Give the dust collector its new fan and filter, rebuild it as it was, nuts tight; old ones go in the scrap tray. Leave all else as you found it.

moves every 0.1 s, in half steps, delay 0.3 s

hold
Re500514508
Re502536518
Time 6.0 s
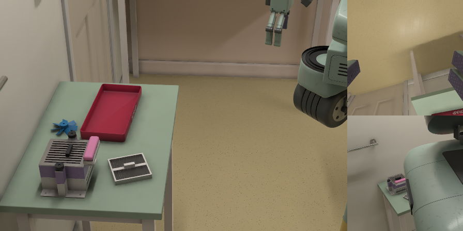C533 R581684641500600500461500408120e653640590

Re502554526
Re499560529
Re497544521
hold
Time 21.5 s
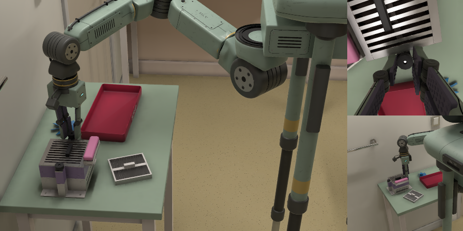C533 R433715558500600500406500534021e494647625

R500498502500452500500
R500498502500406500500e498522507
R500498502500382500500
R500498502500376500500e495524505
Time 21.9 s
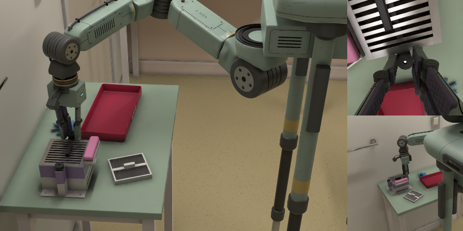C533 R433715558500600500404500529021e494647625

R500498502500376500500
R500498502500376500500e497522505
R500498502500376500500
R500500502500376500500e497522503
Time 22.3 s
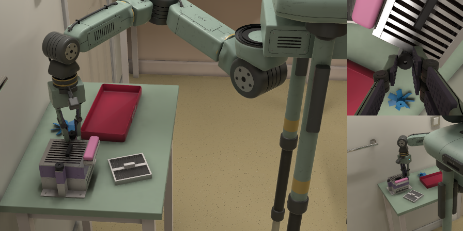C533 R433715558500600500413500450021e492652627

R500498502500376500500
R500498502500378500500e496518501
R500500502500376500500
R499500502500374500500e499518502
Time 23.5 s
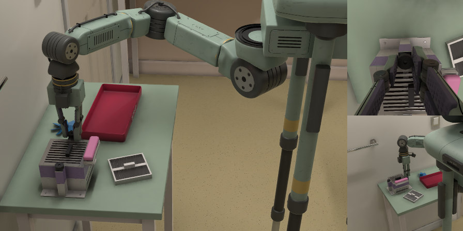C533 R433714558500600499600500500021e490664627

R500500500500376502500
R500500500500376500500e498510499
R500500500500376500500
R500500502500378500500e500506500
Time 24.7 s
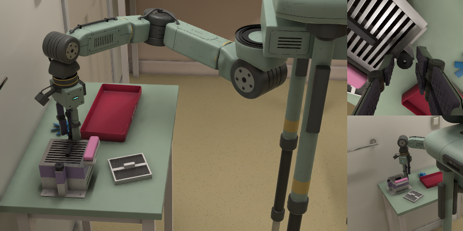C533 R433714558500600500436500577032e489670627

R500500498500548500500
R500500498500596500500e500494500
R500500498500622500500
R500500500500624500500e502486501
R500500500500626500500
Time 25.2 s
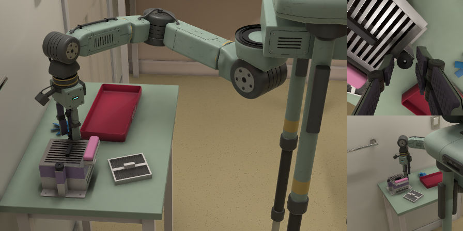C533 R433714558500600500444500583032e489670627

R498498500500624500500e502488501
R498500499500622500500e502488501
R498500500500624500500
R500500500500626500500e502484500
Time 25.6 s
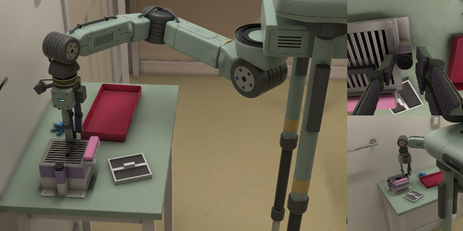C533 R433714558500600500528500596032e490668627

R500500500500624500500
R500500500500626500500e505484503
R500500500500622500500
R499500502500624500500e502484500
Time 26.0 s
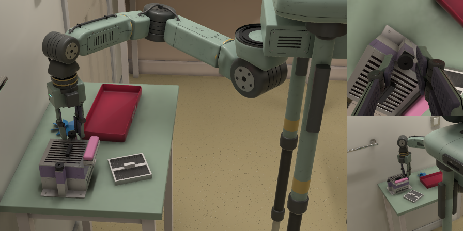C533 R433714558500600500595500530032e490665627

R498500500500624500500
R500500502498624500500e504482501
R500500502498622500500
R500500502500624500500e504478499
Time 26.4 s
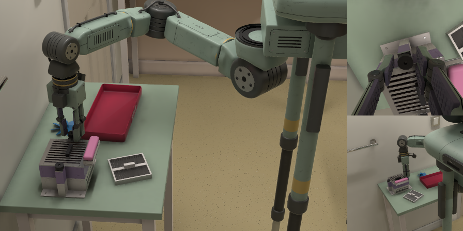C533 R433714558500600500590500456032e490663627

R500500500500624498500
R500500500500624498500e503476497
R502500501500622500500
R502498501500624500500e509476502
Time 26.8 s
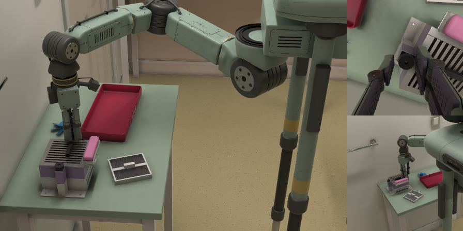C533 R433714558500600500512500401032e491659627

R502500500500624500500
R500500500500624500500e505474497
R500500500500624500500
R500498500500626500500e507470496
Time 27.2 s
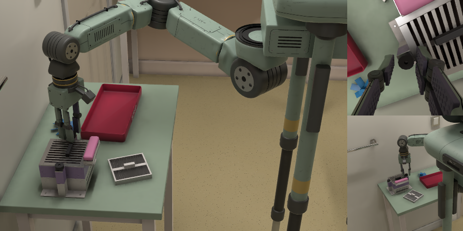C533 R433714558500600500441500420032e492655627

R502500500500616500484
R500500498500580500500
R502500500500544500500
R500500500500516500500
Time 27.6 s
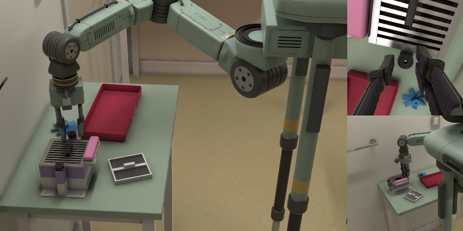C533 R433714558500600500400500495032e493650626

hold
hold
R500500500500500500493
hold
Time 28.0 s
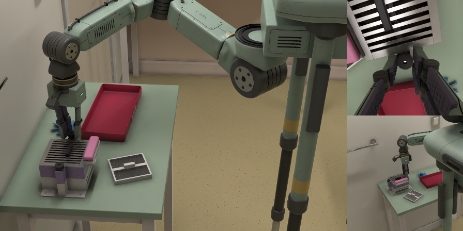C533 R433714558500600500406500534021e493648626

hold
R500498500500450500500e501506504
R500498502500400500500
R500498502500376500500e498524507
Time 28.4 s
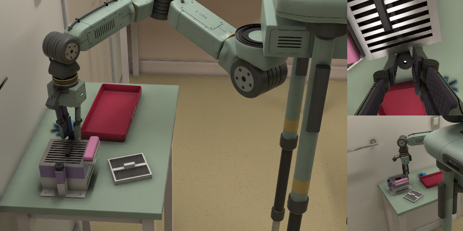C533 R433714558500600500406500534021e493648626

R500498502500378500500
R500498502500374500500e495524503
R500498502500374500500
R500498502500374500500e497524505
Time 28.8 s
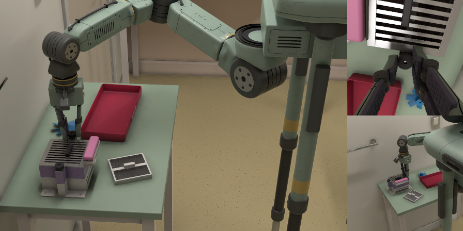C533 R433714558500600500402500481021e493651626

R500498502500374500500e496518501
R500498502500376500500
R500498502500374500500e496520501
R500498502500376500500
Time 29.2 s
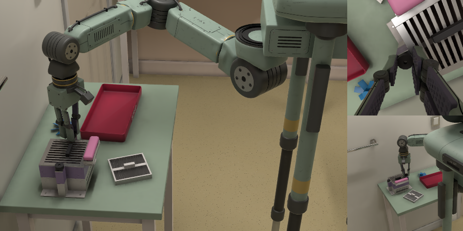C533 R433714558500600500454500411021e492656627

R500498502500376500500e499518502
R500498502500374500500
R500498502500376500500e495512497
R500498502500376500500
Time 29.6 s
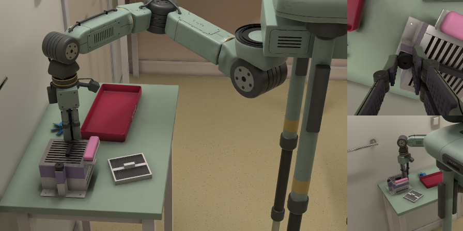C533 R433714558500600500539500408021e491661627

R499498502500376500500e498508499
R499498502500372500500
R500498502500374502500e498510499
R500498502500376502500
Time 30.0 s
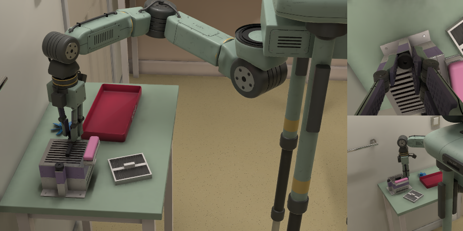C533 R433714558500600499598500482021e490665627

R500498500500376502500e498508499
R500496500500374502500
R500496502500376502500e500508502
R500496502500374502500
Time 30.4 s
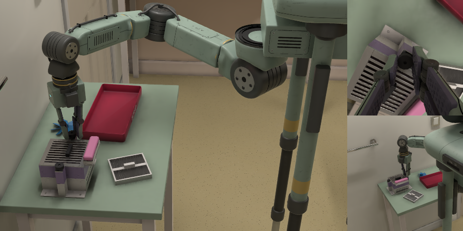C533 R433714558500600499583500556021e490667627

R500494502500376502500e500504500
R500494502500372500500
R500494502500384500500e500502500
R500494500500424500500
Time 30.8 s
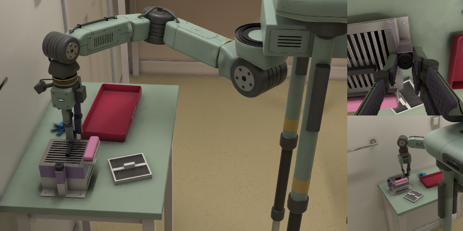C533 R433714558500600500509500600021e489669627

R500494500500470500500
hold
hold
R500496500500500500511
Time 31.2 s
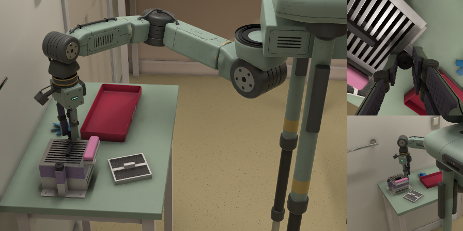C533 R433714558500600500436500577021e489670627

R500498500500508500500
R500500500500548500500
R500502500500594500500e503496503
R500502500500618500500
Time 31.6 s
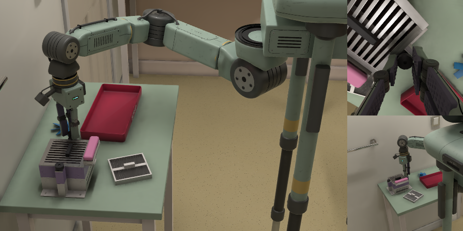C533 R433714558500600500436500576022e489670627

R500500500500622500500e502488501
R500502498500624500500
R500500500500624500500e502488501
R500500498500622500500e502486501
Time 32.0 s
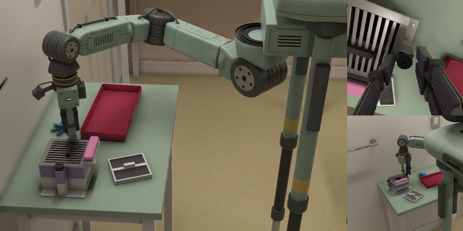C533 R433714558500600500484500599032e489670627

R500500500500622500500
R498500500500626500500e502484500
R498500500500626500500
R498500500500622500500e502484500
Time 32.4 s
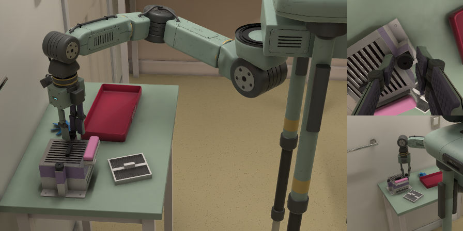C533 R433714558500600500565500576032e490667627

R500500500498622500500
R500500502500624500500e502484500
R500500502500626498500
R500500500500624500500e504482501
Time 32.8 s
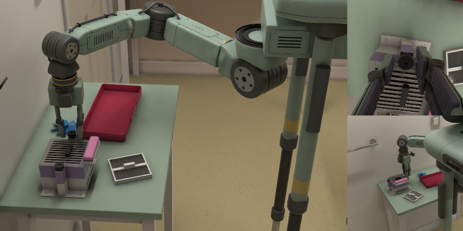C533 R433714558500600500600500498032e490665627

R500500500500622500500
R500498502500624500500e507478502
R500498502500622500500
R500500502500624500500e507480502
